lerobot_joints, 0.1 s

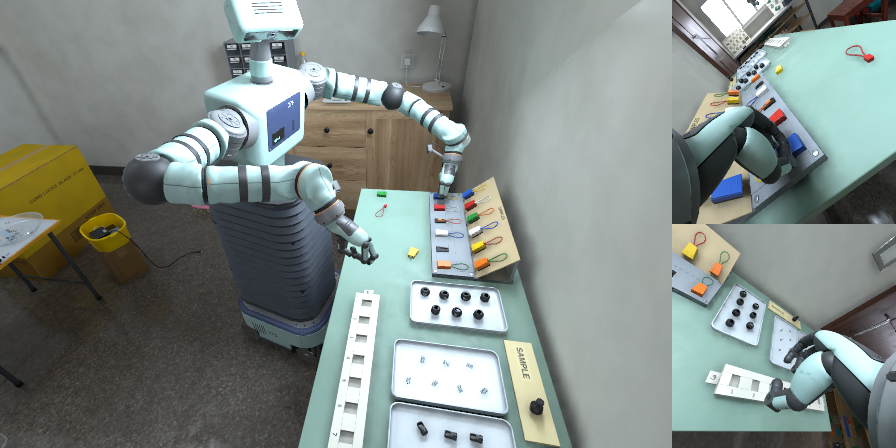R joints 66 95 -61 119 81 -69 83, 500 -361 164, 0 0 -100, 98 -17 0, 16, tips 14 19 91, 14 60 92, 5 36 62. L joints 73 47 -72 60 141 -67 -43, 579 164 21, -13 -6 -99, -25 97 -3, 0, tips 15 -33 88, 16 -42 89, 5 -37 62. Torso joints 206. Base. Camera 722 -847 688, -38 69 -62, 90 43 -6
{"right_j1.pos": 65.9, "right_j2.pos": 94.8, "right_j3.pos": -60.6, "right_j4.pos": 119.3, "right_j5.pos": 80.6, "right_j6.pos": -68.9, "right_j7.pos": 83.1, "right_grip.pos": 20, "right_thumb_x.pos": 13.8, "right_thumb_y.pos": 19.1, "right_thumb_z.pos": 90.6, "right_index_x.pos": 14.1, "right_index_y.pos": 59.8, "right_index_z.pos": 92.0, "right_middle_x.pos": 5.1, "right_middle_y.pos": 36.3, "right_middle_z.pos": 62.0, "left_j1.pos": 72.8, "left_j2.pos": 46.8, "left_j3.pos": -71.7, "left_j4.pos": 60.1, "left_j5.pos": 141.2, "left_j6.pos": -67.4, "left_j7.pos": -43.2, "left_grip.pos": 0, "left_thumb_x.pos": 14.6, "left_thumb_y.pos": -33.0, "left_thumb_z.pos": 87.7, "left_index_x.pos": 16.5, "left_index_y.pos": -41.7, "left_index_z.pos": 88.9, "left_middle_x.pos": 5.1, "left_middle_y.pos": -36.6, "left_middle_z.pos": 61.7, "t1.pos": 205.9, "forward.pos": 0.0, "left.pos": 0.0, "turn_left.pos": 0.0}

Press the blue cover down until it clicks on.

{"right_j1.pos": 66.3, "right_j2.pos": 94.5, "right_j3.pos": -60.5, "right_j4.pos": 118.8, "right_j5.pos": 81.1, "right_j6.pos": -69.4, "right_j7.pos": 82.8, "right_grip.pos": 21, "right_thumb_x.pos": 13.8, "right_thumb_y.pos": 19.2, "right_thumb_z.pos": 90.6, "right_index_x.pos": 14.0, "right_index_y.pos": 59.8, "right_index_z.pos": 92.0, "right_middle_x.pos": 5.1, "right_middle_y.pos": 36.3, "right_middle_z.pos": 62.1, "left_j1.pos": 71.8, "left_j2.pos": 45.1, "left_j3.pos": -71.8, "left_j4.pos": 57.7, "left_j5.pos": 141.1, "left_j6.pos": -67.6, "left_j7.pos": -44.7, "left_grip.pos": 1, "left_thumb_x.pos": 18.6, "left_thumb_y.pos": -56.0, "left_thumb_z.pos": 72.7, "left_index_x.pos": 21.5, "left_index_y.pos": -21.7, "left_index_z.pos": 72.9, "left_middle_x.pos": 5.0, "left_middle_y.pos": -36.6, "left_middle_z.pos": 59.1, "t1.pos": 204.1, "forward.pos": 0.1, "left.pos": -0.1, "turn_left.pos": 0.0}
